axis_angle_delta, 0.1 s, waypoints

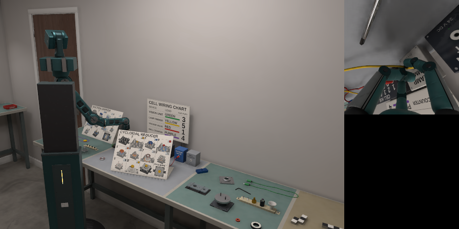R 269 -505 905, 28 -56 -78, 68 -46 57, 16, tips 0 22 125, 12 7 151, -11 7 154. Base. Camera -1897 -430 1805, 95 -16 -28, -16 -99 3

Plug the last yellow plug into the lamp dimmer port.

position: 0.0 0.0 0.1; rotation: -0.64 -0.69 0.34 0.1; gripper: 2.8; thumb: 0.0 -0.1 0.0; index: 0.9 0.5 0.1; middle: -0.9 0.5 0.0
